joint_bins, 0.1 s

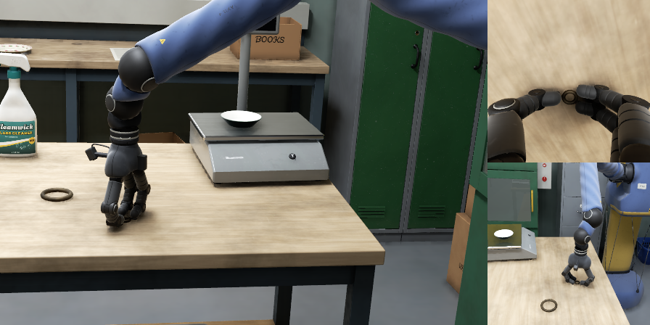R joints -65 141 19 68 -43 36 -120, 882 -654 2, 0 0 -100, -46 -89 0, 23, tips 0 -24 158, 15 21 159, -15 22 160. Torso joints 679. Camera 935 983 676, -18 -93 -31, -98 17 6

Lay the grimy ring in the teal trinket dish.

128 128 128 128 128 128 128 29 128 130 128 128 127 128 128 127 128 128
